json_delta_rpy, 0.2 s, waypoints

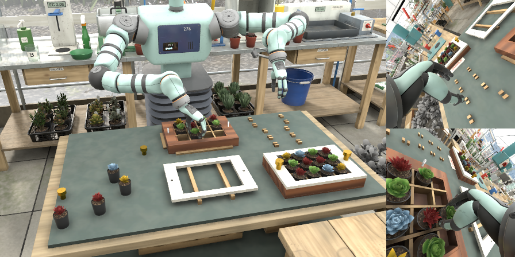R 545 -23 61, 0 0 -100, 71 71 0, 32, tips 13 16 105, 18 60 105, 4 60 105. L 500 300 173, 0 0 -100, -100 0 0, 50, tips 13 -8 105, 18 -71 106, 4 -70 106. Base. Camera 1617 -262 699, -85 18 -49, 21 98 0

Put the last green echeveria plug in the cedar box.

{"right": {"position": {"x": 0.2, "y": -0.3, "z": -1.0}, "rotation": {"roll": -0.2, "pitch": -0.1, "yaw": -0.3}, "grip": 0.36, "thumb": {"thumb_x": 0.0, "thumb_y": 0.5, "thumb_z": 0.0}, "index": {"index_x": -0.1, "index_y": 0.0, "index_z": 0.0}}, "left": {"position": {"x": -0.5, "y": -0.4, "z": 0.0}, "rotation": {"roll": 0.0, "pitch": 0.0, "yaw": -0.5}, "thumb": {"thumb_x": 0.0, "thumb_y": -0.3, "thumb_z": 0.0}, "index": {"index_x": 0.0, "index_y": -0.4, "index_z": -0.1}, "middle": {"middle_x": -0.4, "middle_y": -0.4, "middle_z": 0.0}}, "base": {"forward": 0.3, "left": 0.3, "turn_left": 0.0}}
